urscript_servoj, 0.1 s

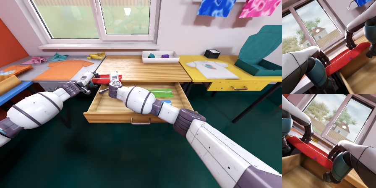R joints 93 6 -71 78 -18 -58 75, 949 223 756, 66 12 -75, 74 12 67, 57, tips 21 19 153, 30 97 155, 6 95 154. L joints 76 56 -46 91 11 -19 55, 945 384 757, 66 -10 -75, -74 13 -66, 58, tips 21 -19 153, 30 -98 155, 5 -96 154. Torso joints 265. Base. Head 0 42. Camera 266 0 1220, 74 0 -67, 0 -100 0
servoj([1.6312, 0.1007, -1.2365, 1.3699, -0.3184, -1.0050, 1.3163]) # right
rq_move(133) # right
set_thumb([0.021, 0.019, 0.153]) # right
set_index([0.030, 0.097, 0.155]) # right
set_middle([0.006, 0.095, 0.154]) # right
servoj([1.3272, 0.9839, -0.7948, 1.5935, 0.1898, -0.3239, 0.9516]) # left
rq_move(131) # left
set_thumb([0.021, -0.019, 0.153]) # left
set_index([0.030, -0.098, 0.155]) # left
set_middle([0.005, -0.096, 0.154]) # left
set_torso([0.265])
set_base([0.000, 0.000, 0.0000])
set_head([0.0011, 0.7321])

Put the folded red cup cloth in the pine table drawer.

servoj([1.6365, 0.0939, -1.2312, 1.3477, -0.3139, -0.9894, 1.3147]) # right
rq_move(131) # right
set_index([0.030, 0.098, 0.155]) # right
set_middle([0.006, 0.097, 0.154]) # right
servoj([1.3507, 0.9802, -0.8166, 1.5721, 0.2099, -0.3067, 0.9377]) # left
rq_move(130) # left
set_thumb([0.021, -0.018, 0.153]) # left
set_index([0.030, -0.097, 0.155]) # left
set_middle([0.006, -0.097, 0.154]) # left
set_base([0.000, 0.000, 0.0004])
